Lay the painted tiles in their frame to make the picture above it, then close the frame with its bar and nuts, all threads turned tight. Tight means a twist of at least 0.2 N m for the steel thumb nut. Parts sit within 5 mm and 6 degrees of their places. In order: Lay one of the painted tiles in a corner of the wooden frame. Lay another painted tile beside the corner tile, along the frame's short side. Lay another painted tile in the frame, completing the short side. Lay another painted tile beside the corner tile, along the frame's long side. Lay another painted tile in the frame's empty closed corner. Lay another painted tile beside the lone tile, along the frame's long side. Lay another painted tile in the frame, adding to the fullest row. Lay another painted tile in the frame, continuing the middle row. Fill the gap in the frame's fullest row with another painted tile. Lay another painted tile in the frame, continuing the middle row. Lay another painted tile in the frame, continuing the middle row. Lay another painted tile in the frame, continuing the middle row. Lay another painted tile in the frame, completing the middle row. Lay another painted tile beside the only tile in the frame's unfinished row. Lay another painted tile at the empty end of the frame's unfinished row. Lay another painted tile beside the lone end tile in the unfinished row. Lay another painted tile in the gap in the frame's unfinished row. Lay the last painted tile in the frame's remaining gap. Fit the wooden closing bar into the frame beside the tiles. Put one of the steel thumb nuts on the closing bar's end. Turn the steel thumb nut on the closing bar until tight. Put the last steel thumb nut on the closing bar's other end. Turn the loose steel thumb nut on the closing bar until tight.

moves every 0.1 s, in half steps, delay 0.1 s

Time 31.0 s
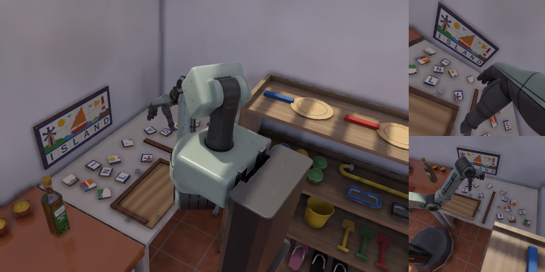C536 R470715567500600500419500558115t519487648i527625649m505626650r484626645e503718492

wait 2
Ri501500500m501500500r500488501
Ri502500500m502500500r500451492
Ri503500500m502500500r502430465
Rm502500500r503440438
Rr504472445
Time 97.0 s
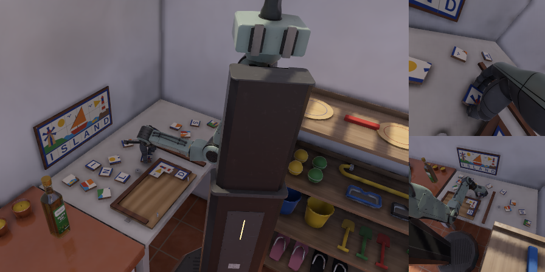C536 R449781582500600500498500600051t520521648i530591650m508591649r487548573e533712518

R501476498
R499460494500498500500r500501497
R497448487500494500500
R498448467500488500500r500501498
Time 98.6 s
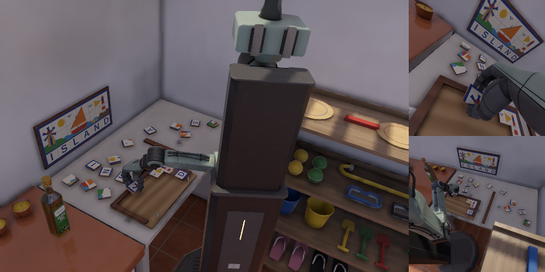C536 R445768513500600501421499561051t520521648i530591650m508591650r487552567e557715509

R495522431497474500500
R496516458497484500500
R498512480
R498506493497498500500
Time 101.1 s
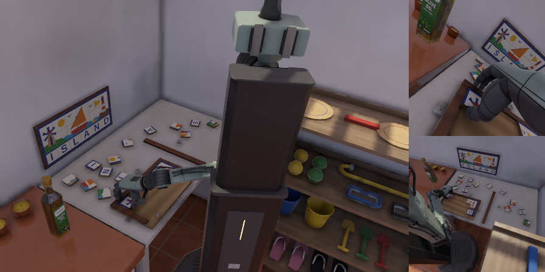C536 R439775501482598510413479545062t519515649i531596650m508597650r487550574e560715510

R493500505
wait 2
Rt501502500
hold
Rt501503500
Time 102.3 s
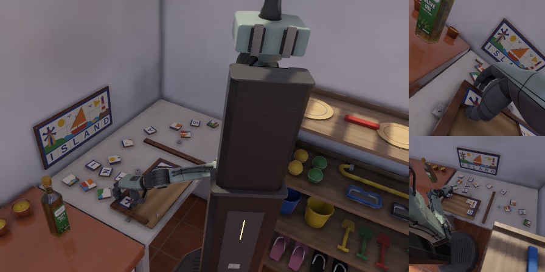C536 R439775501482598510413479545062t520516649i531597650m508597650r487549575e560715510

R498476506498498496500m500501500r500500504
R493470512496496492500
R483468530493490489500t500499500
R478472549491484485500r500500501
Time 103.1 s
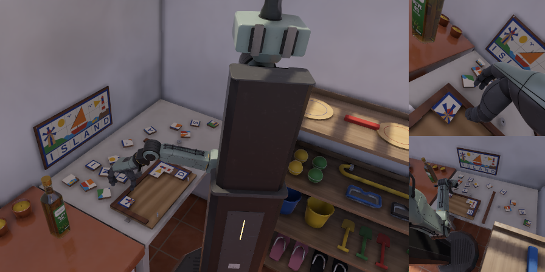C536 R432766517496600501404496527066t520513649i531599650m508599650r487549580e552715509

R463498589499470494500
R464500592500468497500
R461500598501466498500
R459502601501464498500
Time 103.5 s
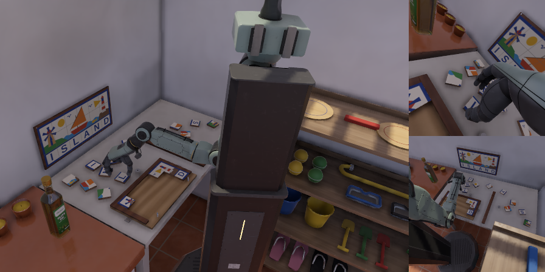C536 R424766537500600499400500503066t520513649i531599650m508599650r487549580e538713514

R457506602502464501500
R461508598502466501500
R468512583502470501500
R472512572502474501500
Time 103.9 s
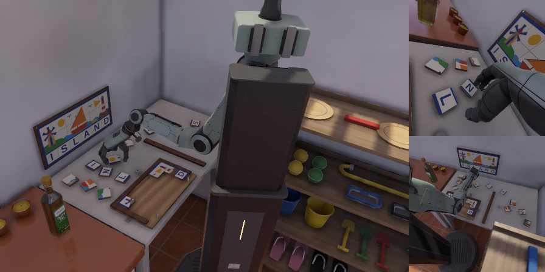C536 R415768559500600499403500476066t520513649i531599650m508599650r487549580e520707528

R475514562502478501500
R478516555502482501500
R483516543500486500500
R490512525500492500500
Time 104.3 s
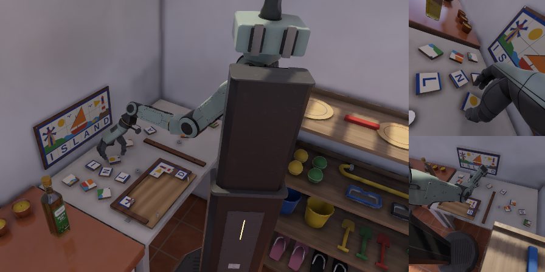C536 R410771572500600500408500461066t520513649i531599650m508599650r487549580e507696541

R497508510502496501500
hold
hold
hold
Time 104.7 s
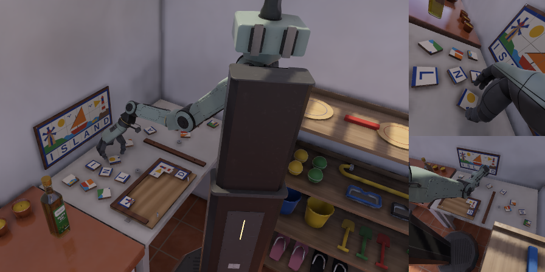C536 R409773574499600500409499458066t520513649i531599650m508599650r487549580e503692545

hold
hold
R502512501500500497500
R502526501
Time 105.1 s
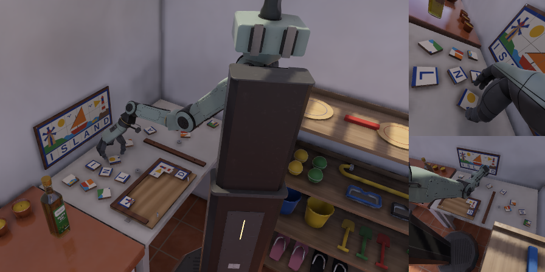C536 R409773574500600500409500458066t520513649i531599650m508599650r487549580e503692545

R500530503
R499530502t500502500i500498500m500498500
R500524500t500505500i500495500m500495500
R501516498t500505500m500495500
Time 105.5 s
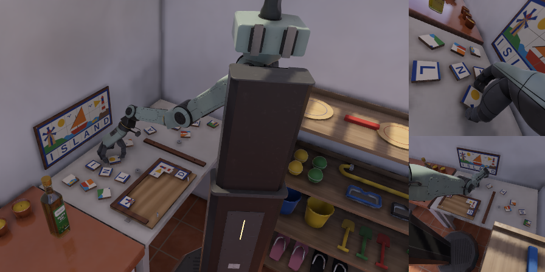C536 R409780575501600500409501458065t520514649i531598650m508598650r487549580e499688547

Rt500505500i500495500m500495500
Rt500504500i500495500m500495500
R502502501t500504500i500495500m500495500
Rt500499500i500501500m500495500
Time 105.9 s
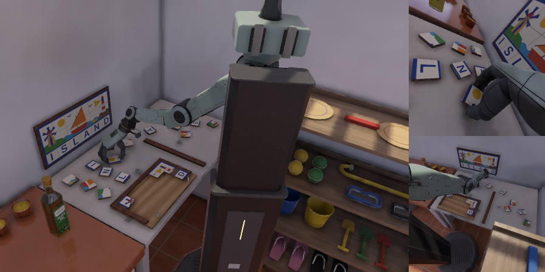C536 R409781574500600500409500458054t520519649i531592650m508592650r487549580e498687548

Rt500502500i500499500m500499500
Rt500507499i500497499m500498499r500500498
Rt500513498i500494499m500496498r500500496
Rt501513498i499494499m500495498
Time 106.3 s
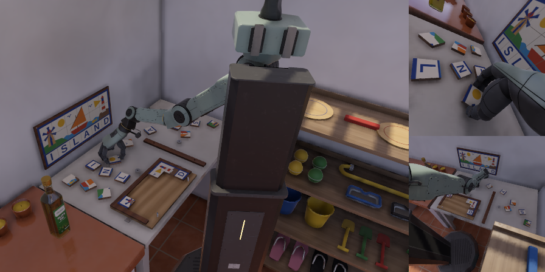C536 R409781575500600500409500458053t520519649i531591650m508591650r487549579e498687548

Rt501513498i499493499m500494499r500500496
Rm500493499r500500497
R500500500r500500497
R500490500r500500497e503492497
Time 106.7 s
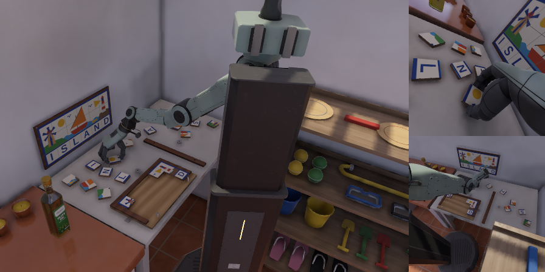C536 R409781575501600500409500458051t520521648i531591650m508591649r487549574e498687548

R500474500e501476498
R500460500r500501497e503466497
R500458500e503464497
R500466500r500501497e499460502
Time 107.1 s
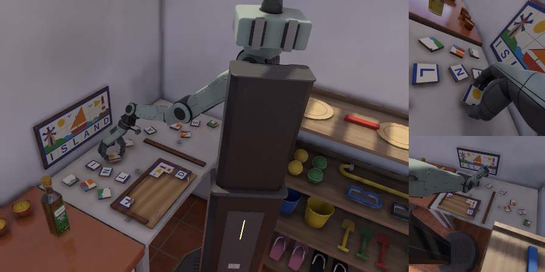C536 R409775575501600500409500458051t520521648i531591650m508591650r487549571e499683548

R500480500e496470502
Rr500501498
hold
hold
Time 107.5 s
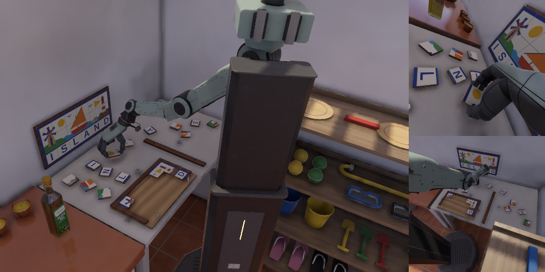C536 R409771575501600500409501458051t520521648i531591650m508591650r487550568e498677548

hold
R501494498500504500500
R504490495500506500500
R507488488502512501500
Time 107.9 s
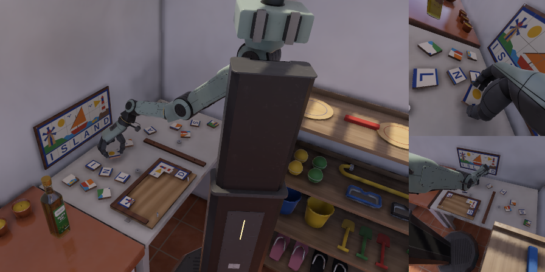C536 R409771574501600500409501460051t520521648i531591650m508591650r487551568e499679547

R511486483502520501500
R515486479500526500500
R519486474500534500500
R523488469500538500500
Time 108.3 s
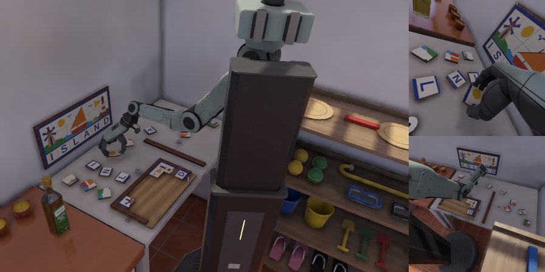C536 R412768570500600500403500476051t520520648i531591650m508591650r487551568e509688539

R524490468500542500500
R525494463500546500500
R525498463500546500500
R525500463500546500500
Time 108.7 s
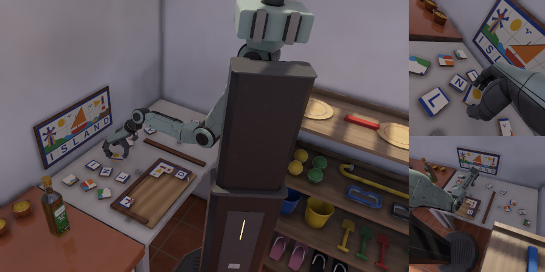C536 R418766563500600500400500509051t520520648i531591650m508591650r487551568e522698527

R524500465500546500500
R524500465500544500500
R524500465500544500500
R525500463500546500500
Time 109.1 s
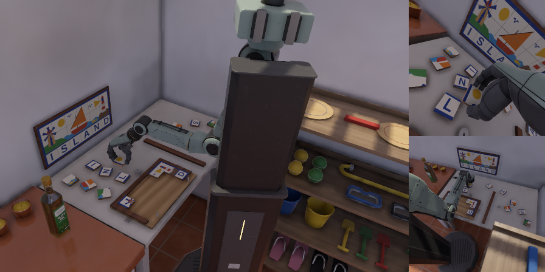C536 R423766555500600500409500542051t520520648i531591650m508591650r487551568e532702518

R525500463500546500500
R528500463500548500500
R526500462500550500500
R527502460498550499500
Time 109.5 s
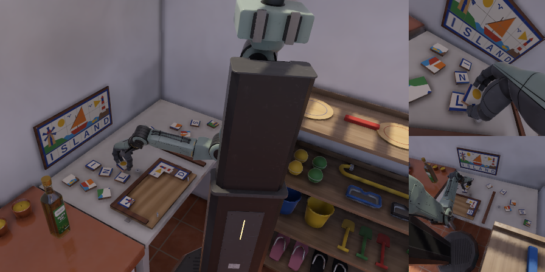C536 R429766547499600500431499572051t520520648i531591650m508591650r487551568e537703512

R530500457498554499500
R532500454500558497500
R532500451500562497500
R533502450498564499500
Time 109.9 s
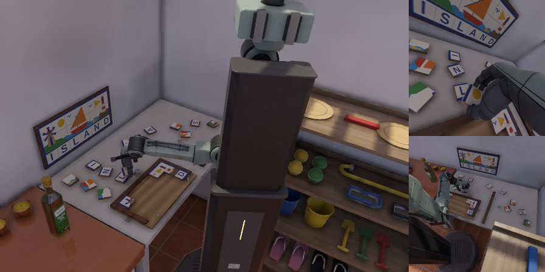C536 R436766538499600501467499594051t520520648i531591650m508591650r487551568e537703509

R535506448498564499500
R533510450497564497500
R532516451497562497500
R531522456498558496500
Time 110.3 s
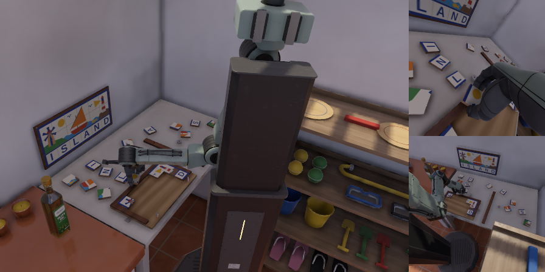C536 R443767527498600501515500599051t520520648i531591650m508591650r487551568e530702506

R525522463498546496500
R517520473497532497500
R513516485497518497500
R505510494497508497500
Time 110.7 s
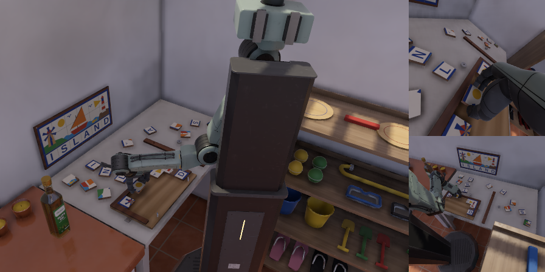C536 R448772520499600501545499589051t520520648i531591650m508591650r487551568e523699503

R501504498498504499500
hold
hold
hold
hold
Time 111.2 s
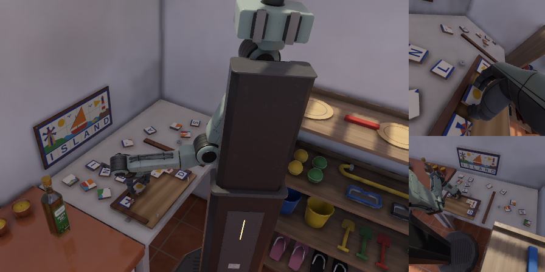C536 R449773519500600500547500588051t520520648i531591650m508591650r487551568e521699503

R502510501498498499500
R502520501
R500522500
R497518500t501509499i500495500m499495499r500501500
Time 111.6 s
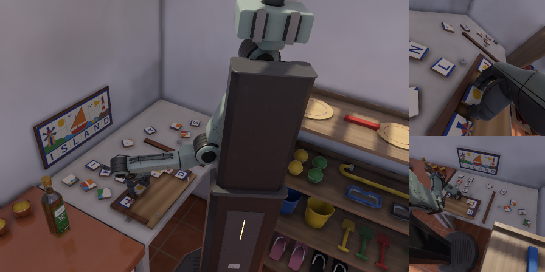C536 R449776519501600500546500589051t520520648i531591650m508591650r487551568e521699503

R496510502t500503500i500498500m500498500
R496504502t500499500i500501500m500501500r500499500
Rr500499500
R500498500499500502500i500501500m500501500
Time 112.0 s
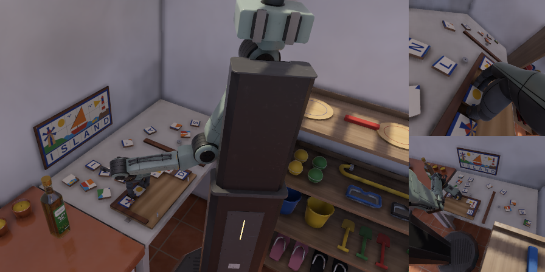C536 R448778520501600500546500589054t519519649i531592650m508592650r487551568e519698503

R503494503489500507500t500499500i500501500m500501500
R502490504478500511500t500497500i500503500m500503500
R500488500477500512500t500496500i500503500m500503500
R497490495480500512500t500498500i500503500m500503500r500499503
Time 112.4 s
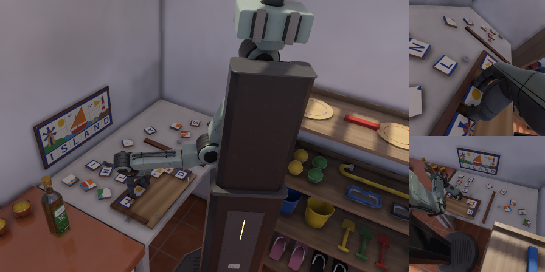C536 R448776520495599489546512588058t519517648i531594650m508594650r487551568e524700505

R494496485486498507500r500499506
R488500477r500499506
R488500477
R493500484
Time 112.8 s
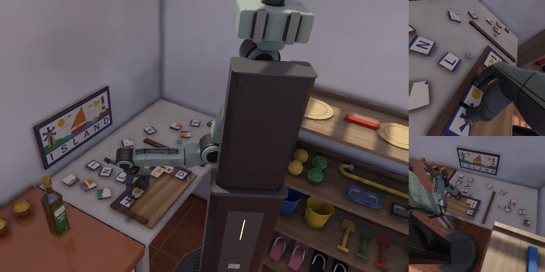C536 R446775516491598481545521587062t519516648i531596650m508596650r487549573e527701506

R495500491
R497500495
R498498496
hold
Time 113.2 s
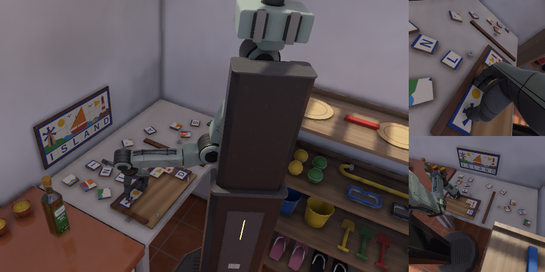C536 R445775514491598481545521587062t519516648i531597650m508597650r487549574e525700505

hold
hold
hold
R503500505i500498500
R505498509t500498500i499500500m500501500r500500501
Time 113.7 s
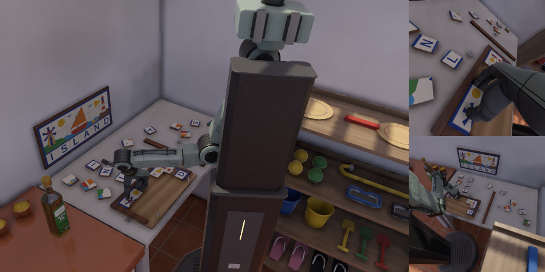C536 R445775514491598481545521587062t519516648i531597650m508597650r487549574e525700505

R505492507t500497500i500502500m500502500r500499503
R502486504r500499504
R502476504503500500500t500499500r500499504
R502468510505496497500i500501500m500501500
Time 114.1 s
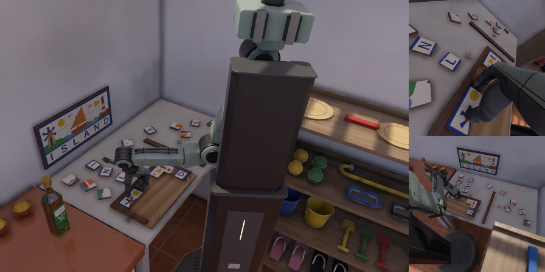C536 R446773515491598482545520587066t519513648i531598650m508599650r487548577e526701505

R506466528511490493500
R511466550516484493500
R517474576518476494500
R525484598517468496500r500500501
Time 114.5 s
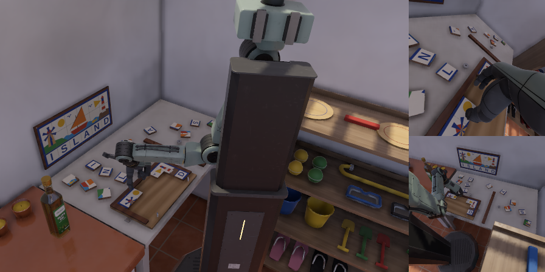C536 R448765524496599490537510593067t519513648i531599650m508599650r487548579e527701506

R529490609515464497500
R531490613511462499500
R530490618506462499500
R530490618504462501500
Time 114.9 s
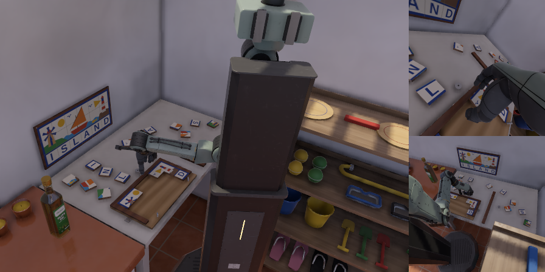C536 R454763548500600498510502600067t519513648i531599650m508599650r487548580e539704510

R528490614503464503500
R529492609503466503500
R529492607502466501500
R527490605502466501500
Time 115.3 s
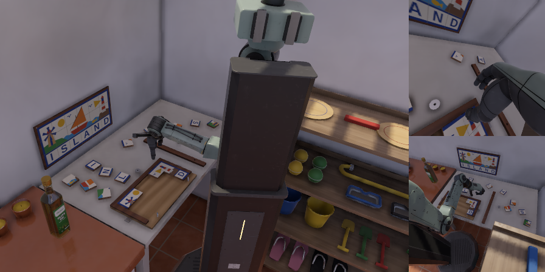C536 R460761573501600498482502598067t519513648i531599650m508599650r487548580e548705511

R526490604503468503500
R526490607503466503500
R526490610502466501500
R526490610502466501500
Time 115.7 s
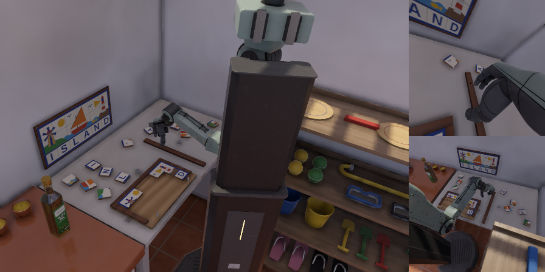C536 R466758596500600498457502590067t519513648i531599650m508599650r487548580e548705515

R528490608503466503500
R528490608502466501500
R528490608502466501500
R530488612503466500500
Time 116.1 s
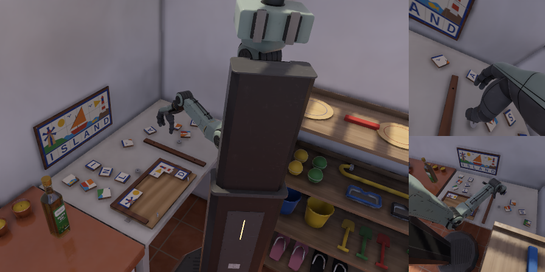C536 R472757620500600498435501576067t519513648i531599650m508599650r487548580e543703527

R530488615503464500500
R527488605502466501500
R525490593502470501500
R522492580501474498500
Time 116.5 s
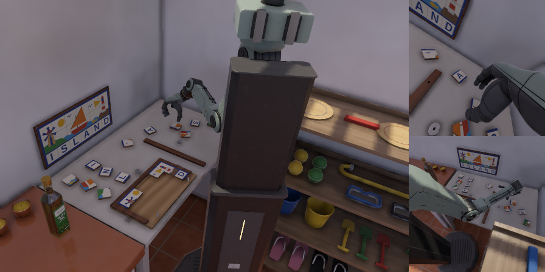C536 R478754644500600499417500556067t519513648i531599650m508599650r487548580e538695550

R518492569501478498500
R512494551502484501500
R507496529502492501500
R504498511
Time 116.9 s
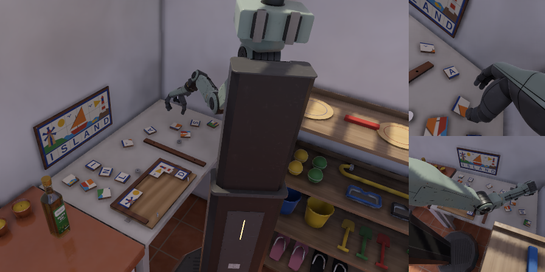C536 R481753658500600499410500543067t519513648i531599650m508599650r487548580e537684568

hold
hold
hold
hold
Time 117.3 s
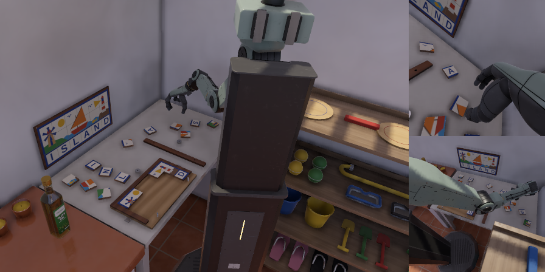C536 R482753659500600500410500543067t519513648i531599650m508599650r487548580e537683570

R500504500
R500514500500498500500e499512502
R500530500e499530502
R500544500e500540500
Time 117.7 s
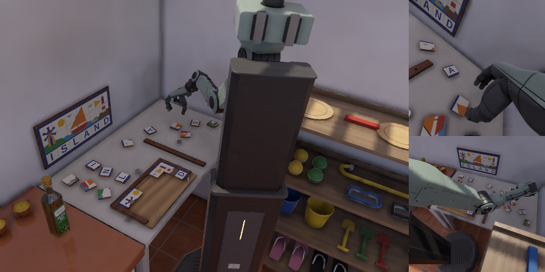C536 R482755659500600500409500542067t519513648i531599650m508599650r487548580e537683570

R500550500e499540502
R500546500e499538502
R500538500e500538500
R500536500e500540500
